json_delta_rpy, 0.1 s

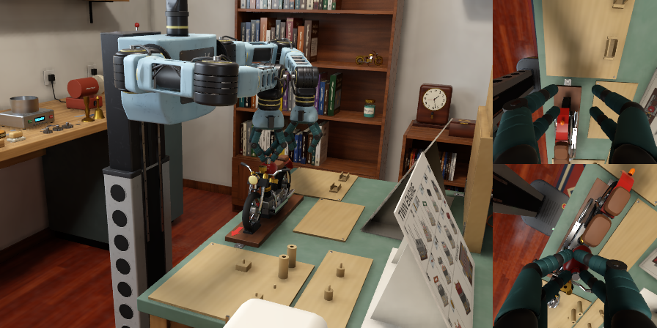R 328 -10 994, -4 6 -100, 86 51 0, 0, tips 19 -9 129, 19 5 128, -19 15 131, -19 -13 131. L 359 226 966, 0 0 -100, 100 5 0, 47, tips 19 31 131, 19 -31 131, -19 -30 131, -19 31 131. Base. Camera 803 -1242 1370, -38 88 -29, 91 40 2

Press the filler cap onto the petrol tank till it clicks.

{"right": {"position": {"x": 0.1, "y": -0.1, "z": -1.1}}, "left": {"grip": 0.41}}
